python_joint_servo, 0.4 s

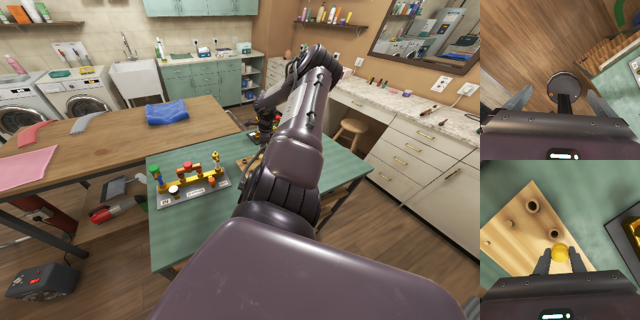R joints 12 114 -68 75 -41 35 -120, 187 -738 69, 0 0 -100, 23 -97 0, 35. L joints 144 20 -123 97 -75 49 158, 470 100 334, 0 0 -100, 0 -100 0, 110. Torso joints 740. Base. Head -70 44. Camera 82 -82 615, 24 -68 -69, -94 -34 0
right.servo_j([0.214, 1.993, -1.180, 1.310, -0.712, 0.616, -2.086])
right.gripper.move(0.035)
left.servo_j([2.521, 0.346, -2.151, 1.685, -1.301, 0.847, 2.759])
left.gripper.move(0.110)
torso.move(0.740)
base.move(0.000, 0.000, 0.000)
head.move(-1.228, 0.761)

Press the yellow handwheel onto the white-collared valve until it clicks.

right.servo_j([0.263, 2.115, -0.989, 1.533, -0.906, 0.552, -1.852])
right.gripper.move(0.000)
left.servo_j([2.519, 0.344, -2.151, 1.684, -1.301, 0.847, 2.760])
